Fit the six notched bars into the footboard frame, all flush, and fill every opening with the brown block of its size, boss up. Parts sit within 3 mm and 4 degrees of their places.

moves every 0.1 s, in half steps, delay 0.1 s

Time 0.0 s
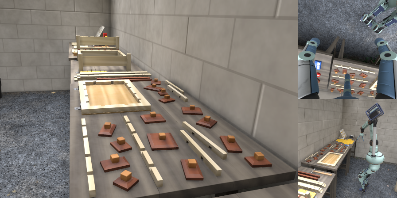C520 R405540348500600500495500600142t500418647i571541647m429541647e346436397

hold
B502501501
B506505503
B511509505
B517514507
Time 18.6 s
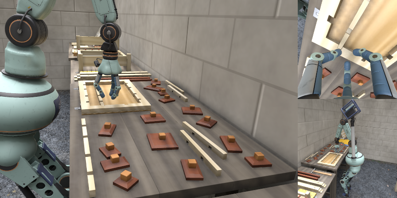C520 R463585489497600499595504531034t500475646i522512647m478513646e432442492

R482500387
R472500389
R468500390498500498500
R473500391
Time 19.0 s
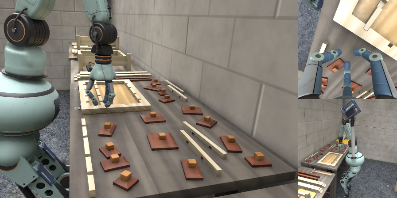C520 R461585467498600499595502531034t500475646i522512647m478513646e432442481

R483502391500500500500
R499502390500500500500
R508500386
R513500387
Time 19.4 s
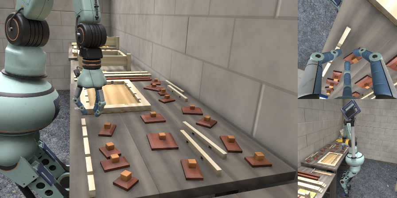C520 R457585441499600500595501531034t500475646i522512647m478513646e431444468

R513500391500500498500
R513500400
R511502410
R508506435
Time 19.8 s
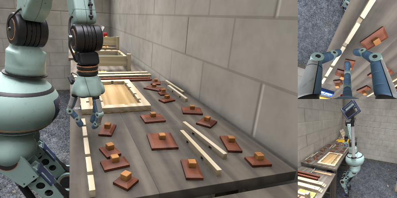C520 R460585417500600501595500531034t500475646i522512647m478513646e433449456

R504508460
R502506481
hold
R500500500
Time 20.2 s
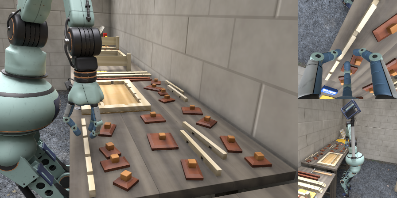C520 R461586407500600501595500531034t500475646i522512647m478513646e434452450

hold
R500500500500502500500
hold
hold
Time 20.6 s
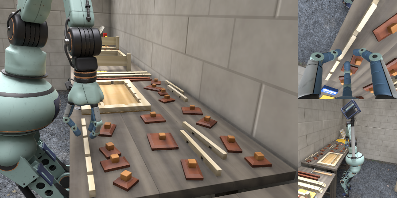C520 R461586407500600500595500530034t500475646i522512647m478513646e434452450

R502530502
R503556504
R503554504
R500538502t500504500i497498500m503498500
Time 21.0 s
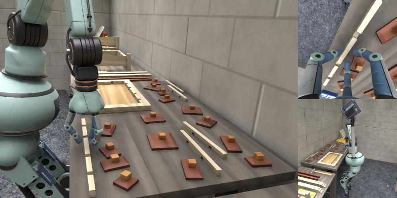C520 R462594408500600500595500530034t500475646i522512647m478513646e437456447

R498524500t500505498i492496497m507496497
R500514500t500503500i497499500m503498500
Rt500506498i491495496m508495497
R500502500t500500501i502501501m499501501
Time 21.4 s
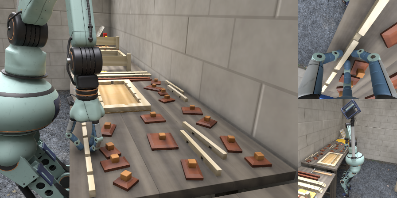C520 R462598408500600500595500530025t500479645i517510646m482510645e439460444

Rt500504499i494496498m505497498
Rt500512494i486491492m514492492
Rt500521489i475485483m525486483
Rt500521488m521486485
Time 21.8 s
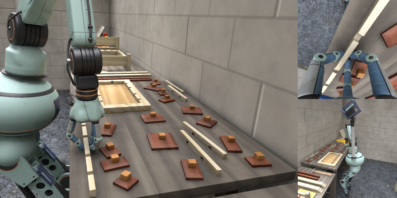C520 R462598408500600500595500530011t500482645i508507642m491507642e439460444

R500498500t500522488i485486489m513487490
R500492500t500521489i483486487m516487488
R500480500i483486486
R500460500m516487487
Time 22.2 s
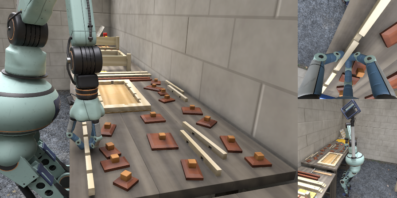C520 R462598408500600500595500530007t500483645i505507642m494507641e439459445

R500444500
R500438500
R500444500
R498468500
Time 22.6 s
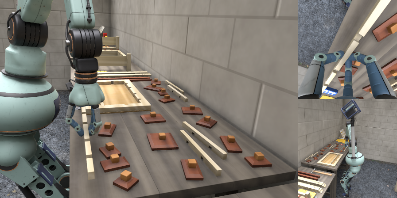C520 R462585408500600500595500530007t500483645i505507642m494507641e435453450

R500490500
hold
hold
R502500532
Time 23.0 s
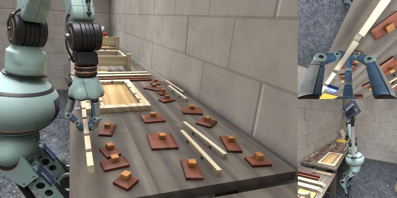C520 R462583408500600500595500530007t500483645i505507642m494507641e433451452

R503500567498500502500
R506498593
R506500605499500504500
R506500611499500506500
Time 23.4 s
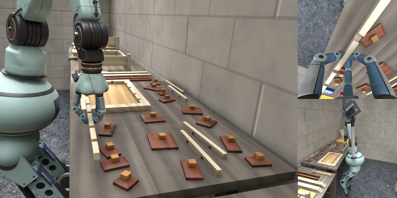C520 R462583423499600499595502530007t500483645i505507642m494507641e433448459

R506500611
R507500611501500504500
R506500611501500504500
R507500611501500504500
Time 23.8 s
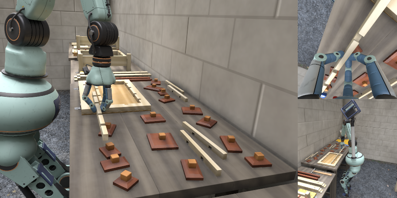C520 R463583447495600498595506530007t500483645i505507642m494507641e433444472

R507500611501500504500
R507500611501500506500
R506500611501500506500
R507500611501500504500
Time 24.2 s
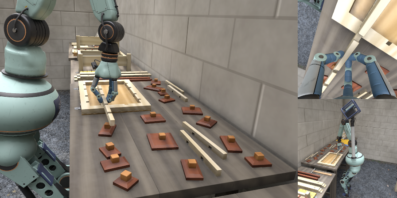C520 R464583471491600497595509530007t500483645i505507642m494507641e433442483

R508500613501500504500
R507500611501500504500
R509500610501500504500
R507500611501500504500
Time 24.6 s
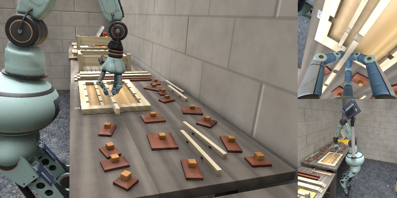C520 R465583495488599496595512530007t500483645i505507642m494507641e433442494

R508500613501500506500
R508500613501500506500
R510500612501500504500
R507500611501500504500
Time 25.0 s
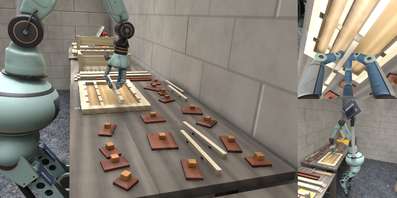C520 R466583519485599495594516530007t500483645i505507642m494507641e435445505

R508504604501500506500
R507514588
R508524570
R504530540500502502500
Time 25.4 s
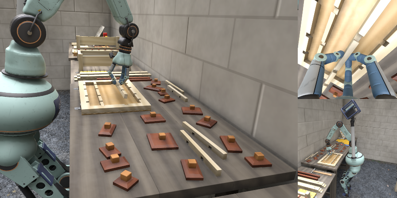C520 R466585540482598494593519530007t500483645i505507642m494507641e437450515

R501532516
R501520504
hold
R502500500502500500500
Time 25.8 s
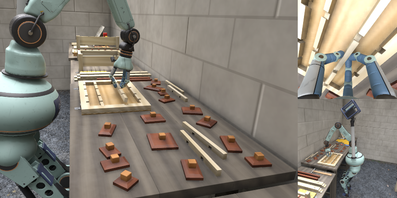C520 R466590544481598494594520529007t500483645i505507642m494507641e441454520

hold
hold
hold
R498500502502498500500
R499502504504498501500
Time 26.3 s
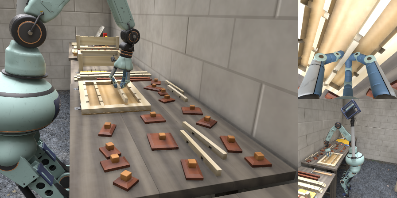C520 R467590544481598495594519530007t500483645i505507642m494507641e441454520

R501508504
R502514502
R502512498
R501508494
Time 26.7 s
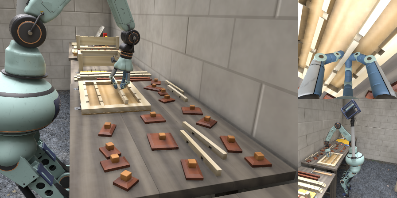C520 R467592544481598496593519531007t500483645i505507642m494507641e442455520

R501506496498500498500
R504504499
R504502501500500498500
R504502499501500496500
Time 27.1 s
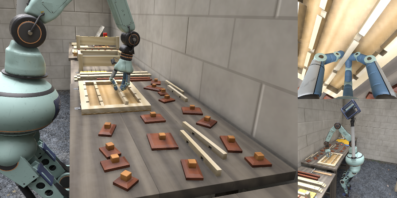C520 R467593544481598495593519530007t500483645i505507642m495507641e443456521

R500502500504500487500
R498504500506500480500
R498508498506500480500
R496512501505500485500
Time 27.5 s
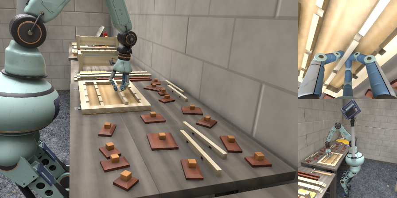C520 R467594544489599498595511531007t500482645i505507642m495506641e441454520

R498514500
R500514500
R500510500
R500506502
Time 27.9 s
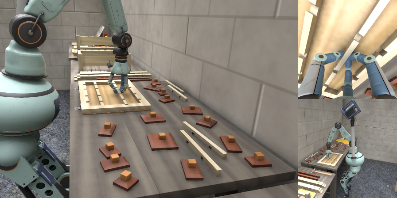C520 R467597544496600500595504531007t500482645i505507642m495507641e441455521

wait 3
Rt500511495i491493494m509493494
Rt500501500i499500500m501500500
Rt500498500i501501500m499501500
hold
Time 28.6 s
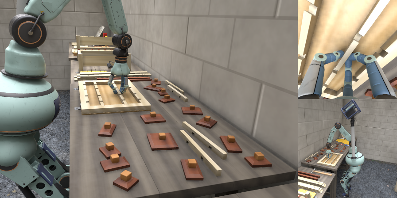C520 R467597544496600500595504531010t500481646i506507643m494507642e441455521

hold
hold
R498492500t500499500i501500500m499500500
R500480500
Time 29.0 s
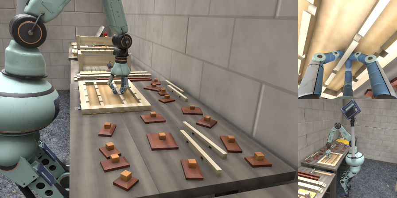C520 R467597544496600500595504531012t500479645i507508642m493508642e442455521

R502466500
R502454500i502501500m498501500
R521454502500500498500i507502502m494502502
R554462508501500494500t500500501i509503503m492503504
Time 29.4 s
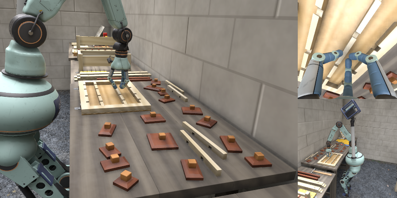C520 R467589544496600500595504531015t500479645i509509642m491508642e437451518

R582476510502500491500t500499501i508502503m492502504
R594490512502500491500i506502503m494502503
R600498513502500489500m496501501
R600500513502500489500
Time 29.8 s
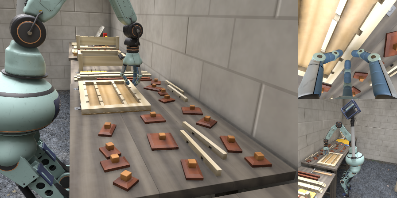C520 R485585547502600502595497531027t500478646i518511646m482511646e439452517

R598500513502500489500t500499500i501500500
R600500513502500489500i501500500m499500500
R601500515504500487500
R598500513504500487500
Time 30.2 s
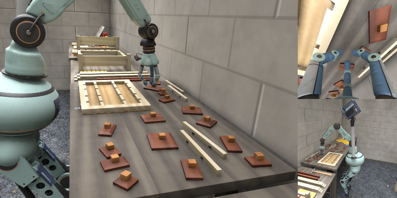C520 R507585550509600504595490531029t500477646i519511647m481511646e448459518

R598500513502500489500
R596500514502500489500
R590500513504500489500
R582500510504500491500
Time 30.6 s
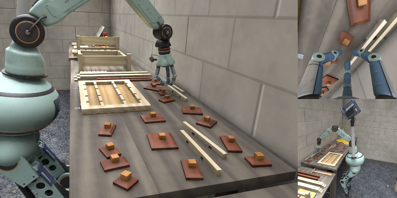C520 R529585554516598506594483531030t500477646i519512647m480511646e456469519

R565500508502500491500
R546502505
R529502504501500496500
hold
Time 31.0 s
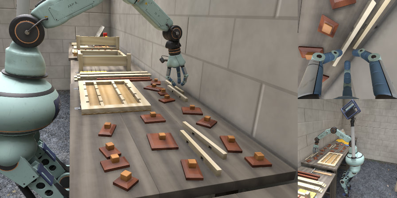C520 R542585556520598507593478530030t500477646i519512647m480511646e461477520

hold
hold
hold
hold
R501530504
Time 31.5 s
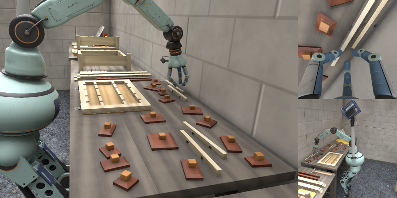C520 R542585556521597507593477530030t500477646i519512647m480511646e462478520

R501558506498502498500
R501558504
R500538502500500500500i499499500
R498522500t500504499i495497498m505497498
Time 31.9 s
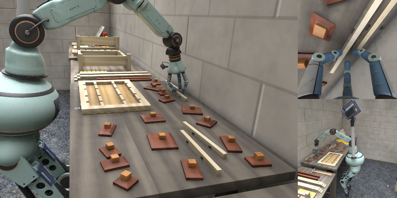C520 R543594557522597506593477530030t500477646i519512647m480511646e464483522

R498514500t500499500i499499500m500500501
R500508500t500504499i495497498m505497499
Rt500500501i502501501m499501501
hold
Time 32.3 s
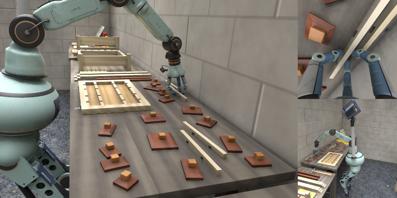C520 R542598557522597507593477530025t500478646i517510646m482510646e465485522

Rt500504501i497498501m503498501
Rt500505500i496498500
Rt500506500i495497500m505497500
Rt500505498i495497497m505496497
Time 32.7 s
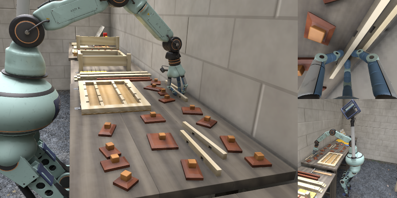C520 R542598557522597507593477530021t500481647i515509647m484509647e465485522

Rt500514493i484490490m516490490
Rt500521488i476485483m524485483
R500498500t500521488i481486486m520486486
R500490500t500523487i486486489m514486489
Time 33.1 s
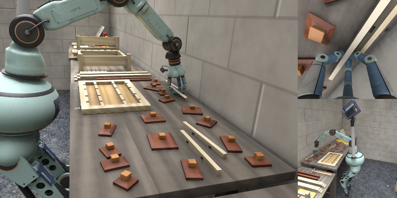C520 R542598557522597507593477530008t500483647i506508643m494508643e465485522

R500480500t500522488i487485490m513485489
R500462500t500521488i488485490
R500448500m512484489
R500442500i490484490m511484490
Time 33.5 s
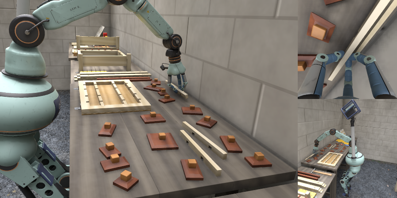C520 R542593557522597507593477530008t500483646i505508643m494508643e464483522

R498450498
R500468500t500521489i491484491m510485491
Ri492484491m509485491
Ri492484492
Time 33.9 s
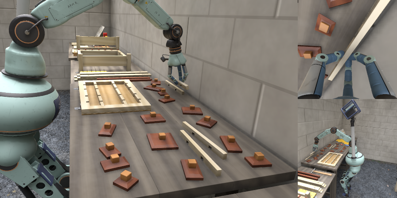C520 R542583556522597507593477530008t500483647i506507643m494507643e461477521

R500500500i493484492m508485492
R494500501500502500500t500519490i486489489m514488489
R473500505502512500500
R447500508502524500500
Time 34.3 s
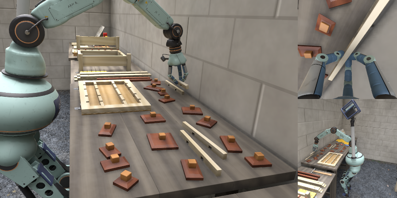C520 R542583557522597507593477529008t500483647i506507643m494507644e461477521

R427498512502530500500i488488490
R421500513502534502500
R419500514502534502500m513489490
R421500513504534501500
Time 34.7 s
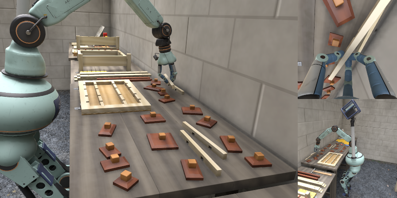C520 R528583559523597504597477509008t500483647i505507643m494507643e454468522

R421500513504536501500
R421500513503536504500
R421500513503536504500
R421500513502536502500
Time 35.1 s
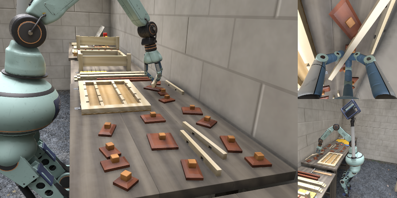C520 R511583561523597500596478483008t500483647i506507643m494507643e446461524

R421500513502536502500
R421500513505536503500
R421500512505536503500
R421500513503534504500
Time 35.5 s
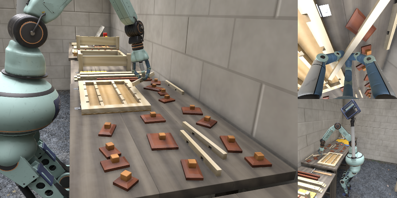C520 R493583564521598497588480457008t500483647i506507643m494507643e439456526

R419500514503536504500
R421500513505536503500
R421500513505534505500
R421500513503534506500
